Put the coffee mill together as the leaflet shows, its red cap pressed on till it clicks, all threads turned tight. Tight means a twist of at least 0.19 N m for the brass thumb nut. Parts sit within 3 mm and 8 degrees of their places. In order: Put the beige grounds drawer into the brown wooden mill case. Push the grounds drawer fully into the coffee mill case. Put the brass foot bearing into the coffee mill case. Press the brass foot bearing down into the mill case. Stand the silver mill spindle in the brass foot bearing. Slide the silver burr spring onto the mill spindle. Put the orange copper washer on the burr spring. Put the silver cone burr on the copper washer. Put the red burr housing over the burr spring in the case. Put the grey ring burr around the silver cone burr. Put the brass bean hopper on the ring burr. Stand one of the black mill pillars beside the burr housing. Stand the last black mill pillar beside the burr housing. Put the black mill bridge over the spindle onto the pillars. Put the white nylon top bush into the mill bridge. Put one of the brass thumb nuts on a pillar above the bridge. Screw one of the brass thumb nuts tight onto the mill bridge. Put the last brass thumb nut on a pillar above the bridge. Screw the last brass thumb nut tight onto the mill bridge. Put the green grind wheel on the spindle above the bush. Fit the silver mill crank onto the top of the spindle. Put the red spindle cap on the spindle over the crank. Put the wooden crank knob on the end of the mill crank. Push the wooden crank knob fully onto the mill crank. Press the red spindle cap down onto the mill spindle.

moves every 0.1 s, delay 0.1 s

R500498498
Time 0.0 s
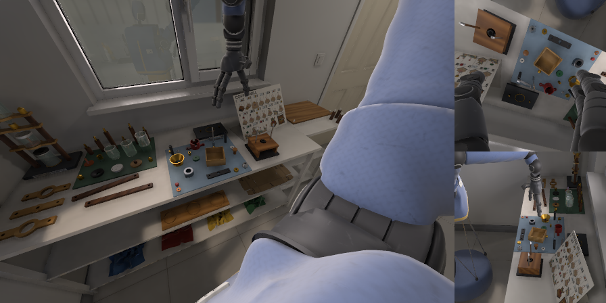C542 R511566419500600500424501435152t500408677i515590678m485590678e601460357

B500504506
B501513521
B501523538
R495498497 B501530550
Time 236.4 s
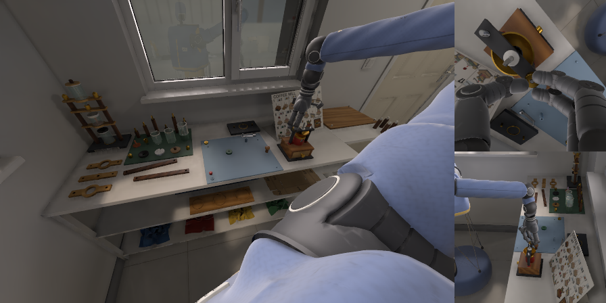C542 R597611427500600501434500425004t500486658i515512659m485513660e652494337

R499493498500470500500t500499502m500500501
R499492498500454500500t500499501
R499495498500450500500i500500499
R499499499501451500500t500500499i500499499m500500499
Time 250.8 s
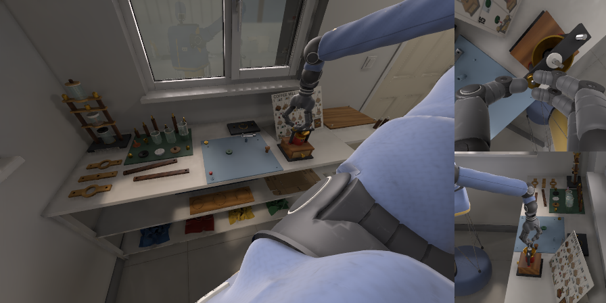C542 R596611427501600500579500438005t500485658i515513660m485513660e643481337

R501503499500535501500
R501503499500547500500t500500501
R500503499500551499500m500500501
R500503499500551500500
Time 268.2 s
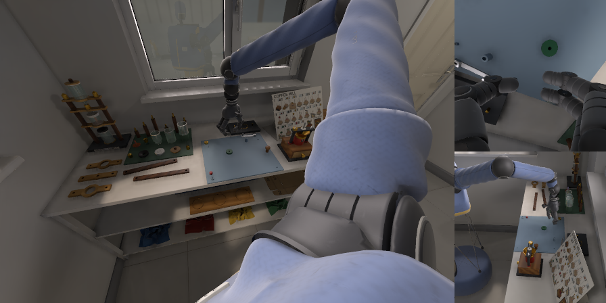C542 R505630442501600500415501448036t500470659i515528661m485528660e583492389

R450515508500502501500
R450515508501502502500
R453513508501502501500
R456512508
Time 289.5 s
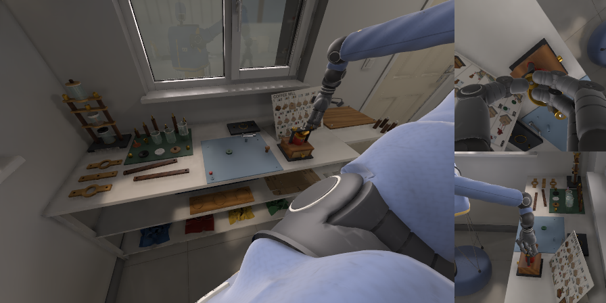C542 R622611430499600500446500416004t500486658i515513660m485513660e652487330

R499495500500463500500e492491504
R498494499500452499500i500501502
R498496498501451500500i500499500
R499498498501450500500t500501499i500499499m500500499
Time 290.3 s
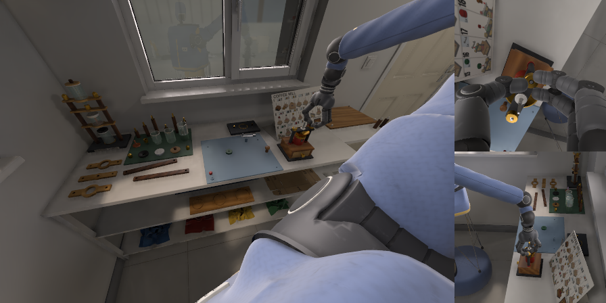C542 R621610430500600500567500426005t500485659i515513661m485513660e639472332

R500500498501459501500
R500505498500481500500
R500506499500507500500
R500504499500532500500
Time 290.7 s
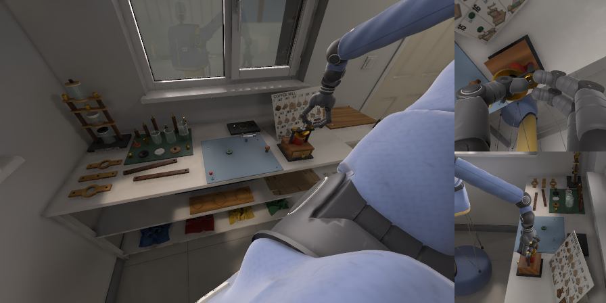C542 R621611430500600500593500463005t500486658i515513660m485513660e636469333

R500504499500548500500
R500504499500553500500t500499501
R500503499500553500500
R500503499500552500500
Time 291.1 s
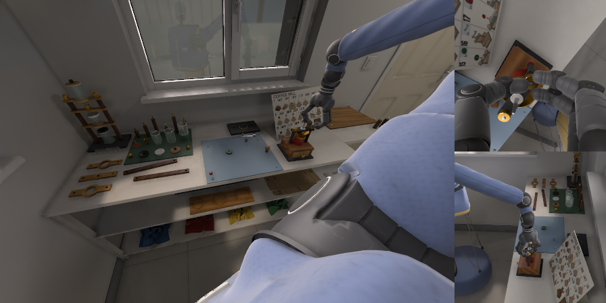C542 R622611430500600501550501413004t500486658i515513659m485513659e644477332

R499503499500552500500
R499503500499551500500m500500502
R499503500499551500500t500498502i500501502
R499502500500542500500
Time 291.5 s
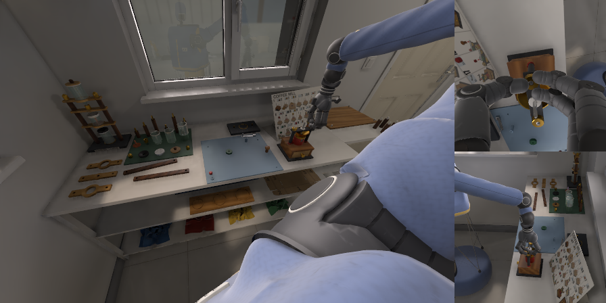C542 R622611430500600500477500403004t500486658i515512659m485513659e650485331

R499498500500506500500
R499494500500470500500t500498502i500502502m500499502
R498494499500453500500
R498496498500450500500t500500499i500501500m500500499
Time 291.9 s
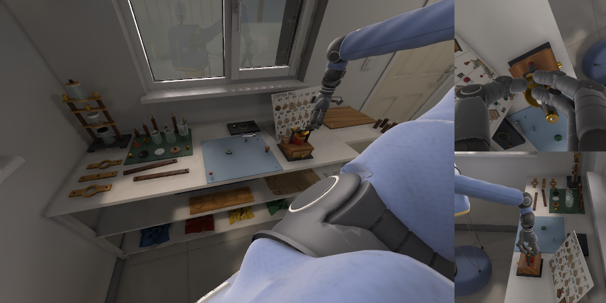C542 R622610430500600500484500401006t500485660i515514661m485513661e647482330

R499498498501450500500t500501499i500499499
R500499498501450500500i500499499e488488505
R500498498501449500500
R499499498500448500500
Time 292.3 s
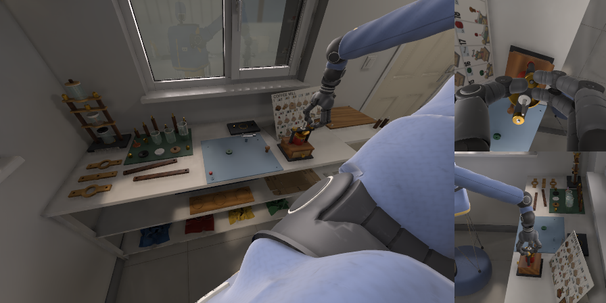C542 R621610430500600500555500417005t500485659i515513661m485513660e641474331

R499499498500449500500
R500501498501464501500
R500505498501485501500
R501505498500512500500
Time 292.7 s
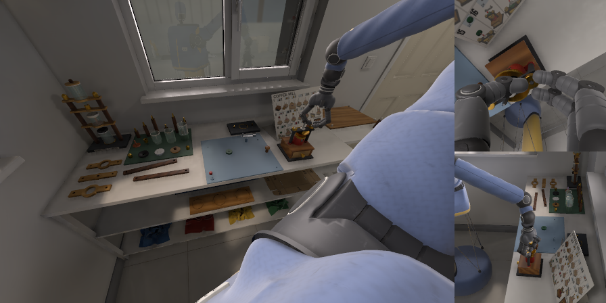C542 R621611430500600500593500464005t500485659i515513660m485513660e637469332

R500504499500536500500
R500504499500549500500
R500503499500554500500i500501501
R500503499500554500500
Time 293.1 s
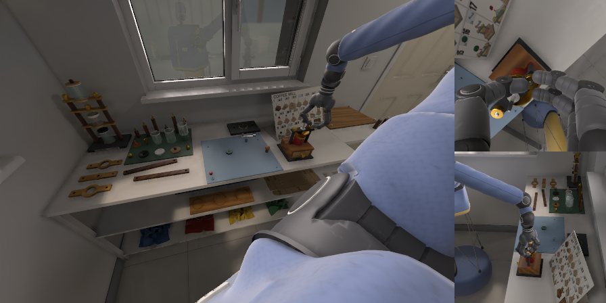C542 R622611430500600501563501422004t500486658i515512659m485513659e643476332

R500503499499552500500
R499503499499552500500t500499502m500500502
R499503500500552500500i500502502
R499503499500551500500
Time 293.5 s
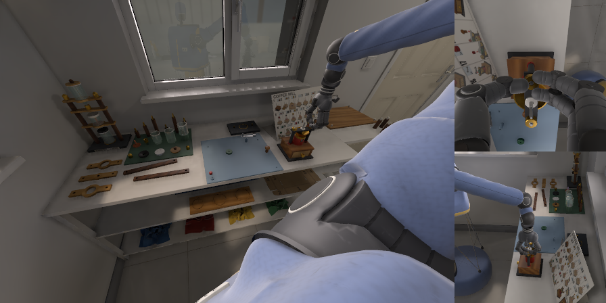C542 R622611430500600500492500400004t500487658i515512659m485513659e649484331

R499502499500536500500t500498502
R499498500500498500500
R498494500500465500500t500497502i500502502
R498494499500452500500
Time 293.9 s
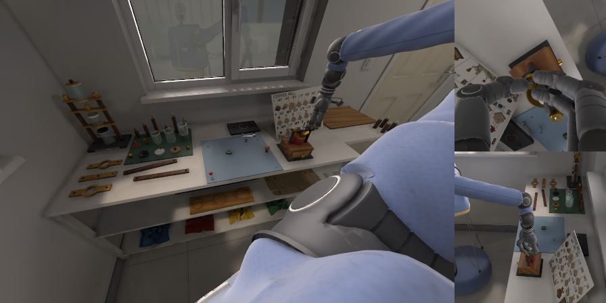C542 R622611430499600501469500405005t500486659i515514661m485513661e649484330

R498496499500450500500t500500499i500499500
R499498498501450500500t500501499i500499499m500500499
R499499498501449500500e487488505
R500498498501449500500
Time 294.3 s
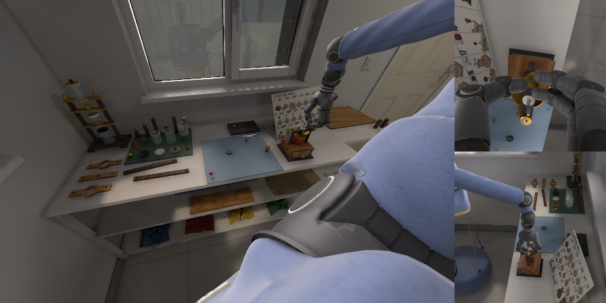C542 R621610430500600500542500409006t500485659i515513661m485513661e643476331

R500499498500449500500
R500499498500450500500
R499502498500467500500
R500505498501490501500
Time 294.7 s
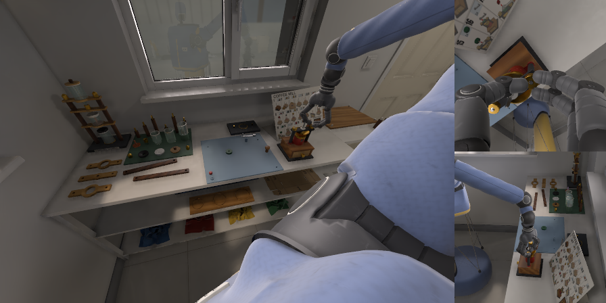C542 R621610430500600500592500461006t500485659i515513660m485513660e636469333

R501505498501518501500
R501504499500540500500
R501504499499551500500
R500503499500553500500t500500501m500500501
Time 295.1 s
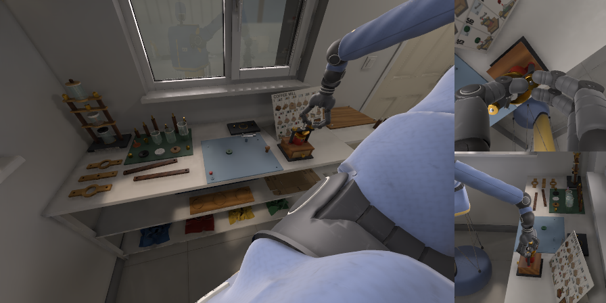C542 R621611431500600500574500433005t500486658i515512659m485513659e642474332

R500503499500553500500
R500503499499552500500
R500503499499551500500t500500502i500502502m500500502
R499503499500551500500
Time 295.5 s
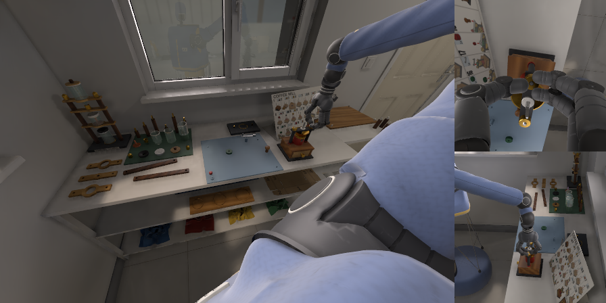C542 R622611431499600500507500400004t500486658i515512659m485513659e648482331

R499503499500552500500t500499502
R499501499499530500500
R498497500499489500500
R497494500500461500500t500498502
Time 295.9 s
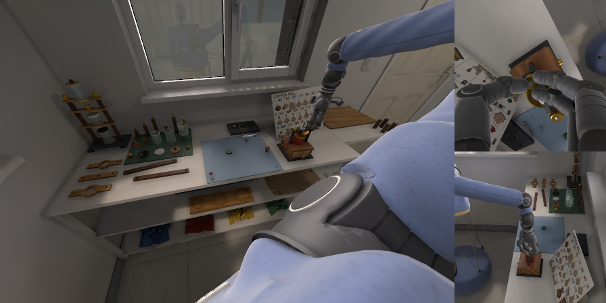C542 R622611430499600500458500409004t500486658i515513660m485513660e650486331

R498495499501452500500
R499497498501450500500t500500499i500499499m500500499
R500498498501449500500
R499499498501449500500
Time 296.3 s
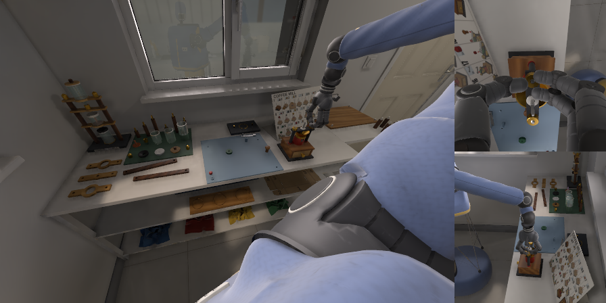C542 R621610430500600500528500404006t500485659i515514661m485513661e644477331

R499499498501448500500e486487506
R499498498500448500500
R500499498500453500500
R500503498501472501500
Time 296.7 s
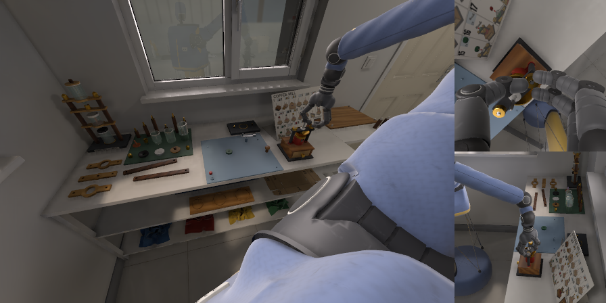C542 R621610430500600500587500450005t500486659i515513660m485513660e637470333

R500506498501496501500
R501504498500523500500
R501504499500543500500
R500504499500551500500i500501501
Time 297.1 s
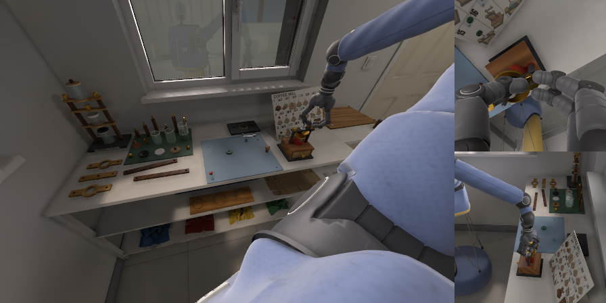C542 R621611431500600500583500445004t500486658i515512659m485513659e640473332

R500503499499554500500
R500503499499553500500t500500502i500501502m500501502
R499503499500552500500t500499502
R499503499500551500500i500501502
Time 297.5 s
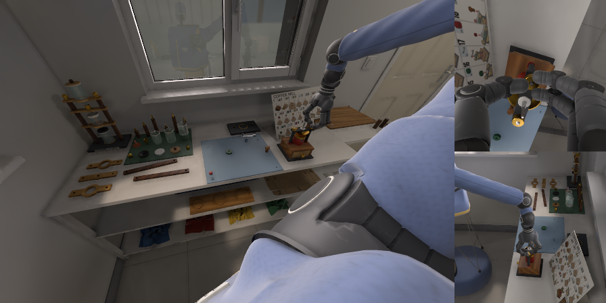C542 R622611431500600500522500402004t500486658i515513659m485513659e647481331

R499504499499552500500
R499503499499550500500i500502502
R499503500500535500500t500498502
R498503500500516500500m500500502
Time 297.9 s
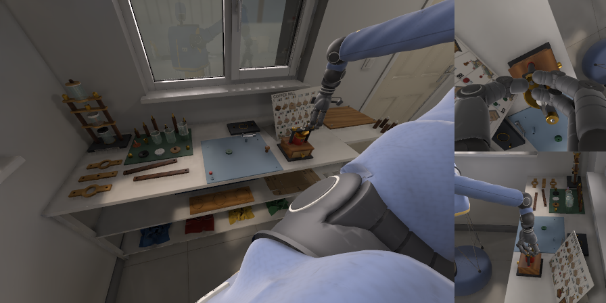C542 R622611430500600500452500412004t500486658i515512659m485513660e652488330

Ri500502502
R498504500
R498503500500500500500t500498502
R498500500500486500500i500503502
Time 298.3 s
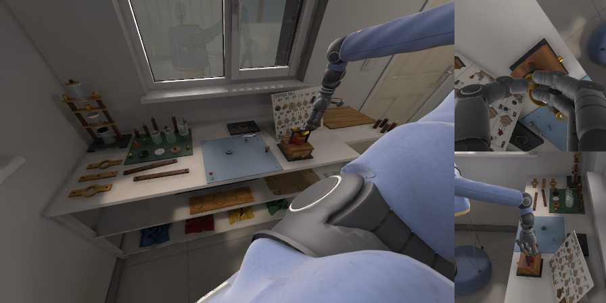C542 R622611431500600500446500416004t500486658i515512660m485513660e652488331

R498496500500466500500m500500502
R498494500500454500500t500497502i500502502
R498496499500450500500t500499501m500501500
R498498498501449500500t500501499i500499499m500500499
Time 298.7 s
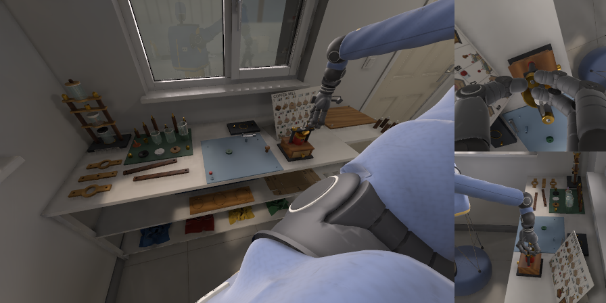C542 R621610431500600500494500400008t500484660i515515662m485513662e647481331

R499498498501449500500e489488504
R500498498501449500500i500498499m500500499
R500498498501449500500i500499499
R499498498500449500500
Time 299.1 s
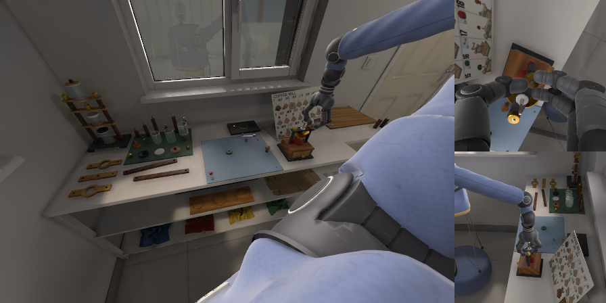C542 R621610430500600500565500424006t500485659i515514661m485513660e641474332

R499500498500457500500
R500505498500476501500
R501506498501501501500
R501504499501528500500
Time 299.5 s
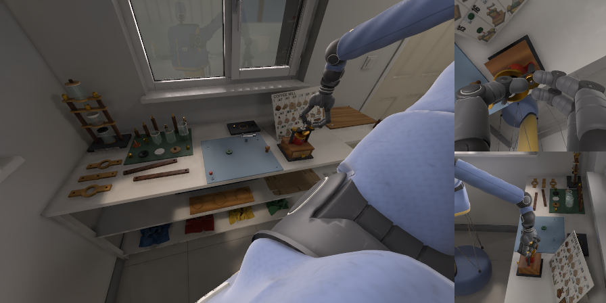C542 R621611430500600500593500464005t500486658i515513660m485513660e638470333

R501504499500546500500i500500501
R501504499499552500500
R500504499499553500500m500500501
R500503499500553500500
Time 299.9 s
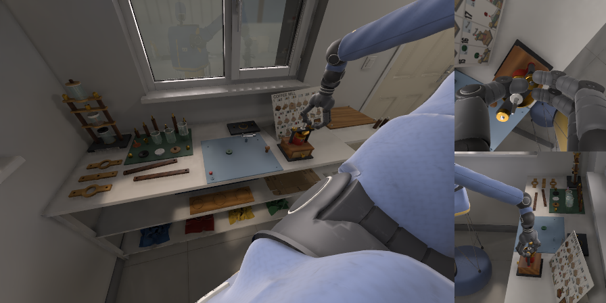C542 R622611431500600500553500415004t500486658i515512659m485513659e645478332

R500503499500551500500m500500502
R499503499499550500500t500499502i500501502
R499503499499552500500
R499503499500547500500
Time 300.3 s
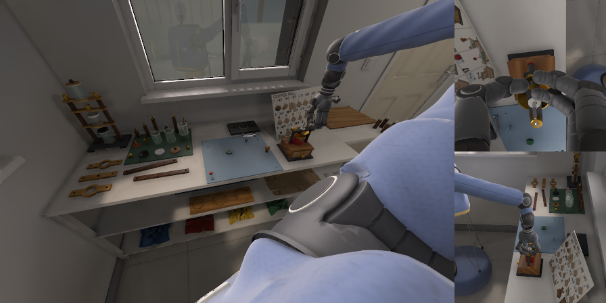C542 R622611431499600500481500402004t500486658i515512659m485513660e651486331

R498500499500514500500i500502502m500501502
R498495500500476500500t500498502
R498494500500456499500
R498496499500451499500t500499500
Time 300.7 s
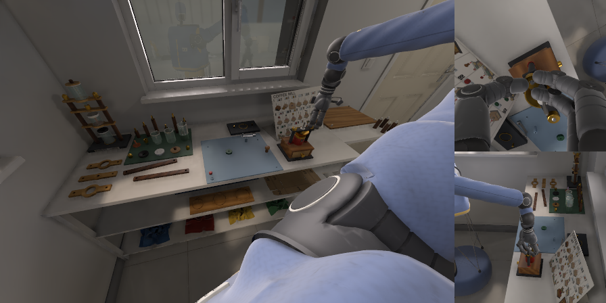C542 R621610431500600500480500402006t500485659i515514661m485513661e649483331

R498498498500450500500t500501499i500500499m500500499
R500499498501449501500t500501499i500499499
R500499498501448501500
R500498498501448500500
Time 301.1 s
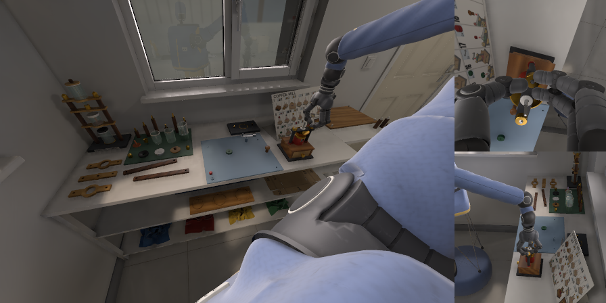C542 R621610430500600500552500415006t500485659i515513660m485513660e642475331

R499498498501448500500
R499500498500459500500
R500505498500480500500e498503507
R501506499500507501500
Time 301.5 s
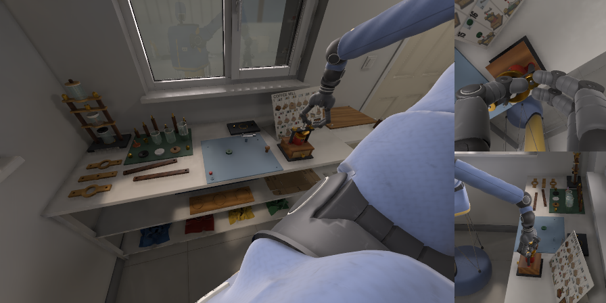C542 R621611430500600500593500464005t500485659i515513660m485513660e637470333

R501504499500532501500
R501504499500548500500
R500504499500552500500i500501501
R500504499500553500500
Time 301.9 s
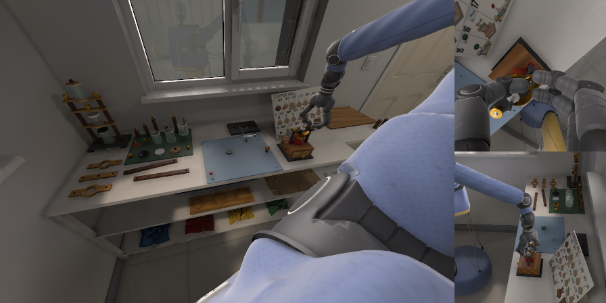C542 R621611431500600500565501424004t500486658i515512659m485513659e644477332

R499503499499552500500t500499502i500502502
R499503499499551500500m500500502
R499503499500551500500
R499503499500552500500
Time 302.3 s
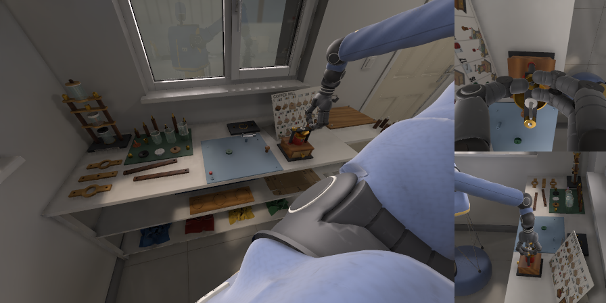C542 R622611431499600500496500400004t500487658i515512659m485513659e650485331

R499503499499542500500t500498502
R498499500499505500500i500503502
R497495500500470500500m500500502
R497494499500454499500t500498502i500502502
